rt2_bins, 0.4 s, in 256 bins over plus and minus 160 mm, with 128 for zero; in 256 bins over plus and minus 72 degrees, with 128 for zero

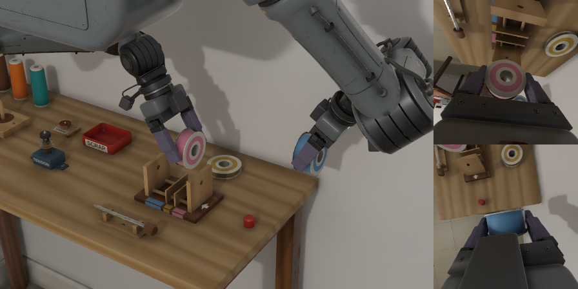R 430 -171 151, 0 50 -87, 100 0 0, 81. L 329 61 142, 0 -50 -87, 100 0 0, 79. Base. Camera -690 -705 909, 71 48 -51, 55 -83 -2

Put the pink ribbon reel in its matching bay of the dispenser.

0 128 128 128 128 128 128 52 129 127 116 128 128 128 54 128 128 128
